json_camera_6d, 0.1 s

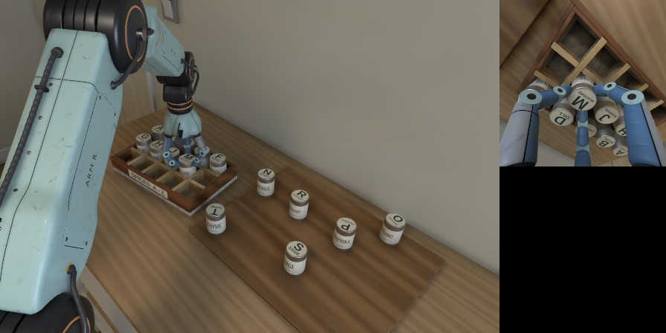R -164 -20 982, -1 78 62, -89 -29 35, 38, tips 0 -27 146, 24 13 146, -23 13 146. Base. Camera 678, 1 -78 -62
{"arm": {"position": [-0.164, -0.020, 0.982], "rotation": [-0.450, 0.553, -0.701, -0.893, -0.285, 0.348], "gripper": 0.038, "thumb": [0.000, -0.027, 0.146], "index": [0.024, 0.013, 0.146], "middle": [-0.023, 0.013, 0.146]}, "base": [0.000, 0.000, 0.000]}

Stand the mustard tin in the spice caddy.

{"arm": {"position": [-0.164, -0.017, 0.985], "rotation": [-0.450, 0.555, -0.700, -0.893, -0.286, 0.348], "gripper": 0.023, "thumb": [0.000, -0.010, 0.138], "index": [0.005, 0.001, 0.137], "middle": [-0.004, 0.001, 0.136]}, "base": [0.000, 0.000, 0.000]}
